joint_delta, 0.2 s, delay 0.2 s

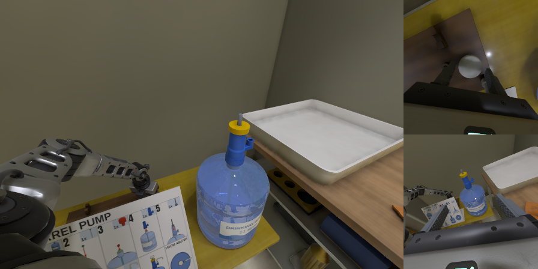R joints -13 68 53 138 -58 63 -7, 321 -217 1153, 52 79 -33, 81 -58 -11, 110. L joints 47 64 -97 60 -87 33 22, 374 531 599, 13 6 -99, 40 -92 0, 67. Torso joints 371. Base. Head 34 32. Camera 114 51 1265, 70 48 -53, 57 -82 0

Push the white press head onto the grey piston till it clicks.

L466454514428540482452500 B500500500 E499500
